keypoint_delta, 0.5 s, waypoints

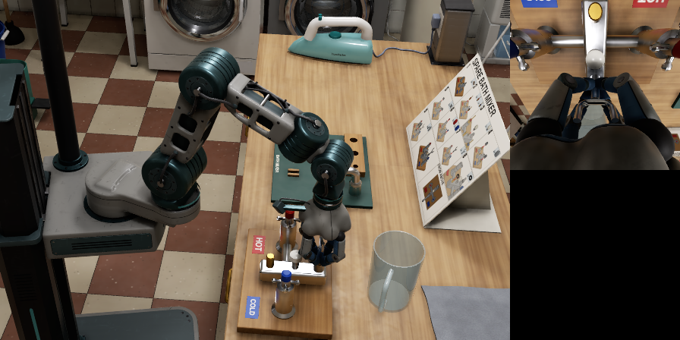R 177 1122 1086, 0 100 0, 76 0 65, 6, tips 0 -12 157, 12 0 157, 0 14 156, -13 0 156. Base. Camera 1221, 2 63 77, 100 -3 0

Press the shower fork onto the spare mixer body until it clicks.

R500498501494499494509499507t500494500i506500501m500506500r494500501 B500500500
